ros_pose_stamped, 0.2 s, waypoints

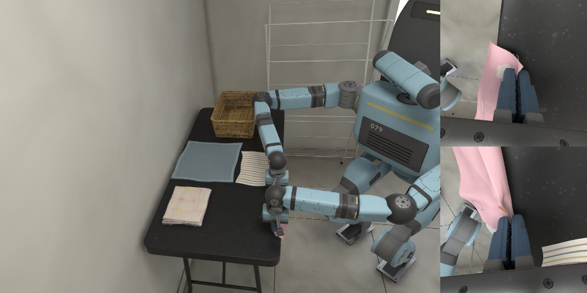R 589 -206 773, 0 0 -100, 71 -71 0, 2. L 726 -66 772, 0 0 -100, 71 -70 0, 3. Camera 1288 515 1783, -41 -69 -60, -82 57 -9
right_pose: {position: {x: 0.5889, y: -0.2059, z: 0.7733}, orientation: {x: -0.924, y: -0.382, z: 0.000, w: 0.000}}
right_gripper: {position: 0.0023}
left_pose: {position: {x: 0.7264, y: -0.0664, z: 0.7723}, orientation: {x: 0.923, y: 0.384, z: -0.001, w: 0.001}}
left_gripper: {position: 0.0025}

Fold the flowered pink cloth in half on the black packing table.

right_pose: {position: {x: 0.6077, y: -0.2316, z: 0.7733}, orientation: {x: -0.924, y: -0.383, z: 0.001, w: -0.003}}
right_gripper: {position: 0.0025}
left_pose: {position: {x: 0.7453, y: -0.0921, z: 0.7723}, orientation: {x: 0.922, y: 0.388, z: 0.000, w: 0.001}}
left_gripper: {position: 0.0056}
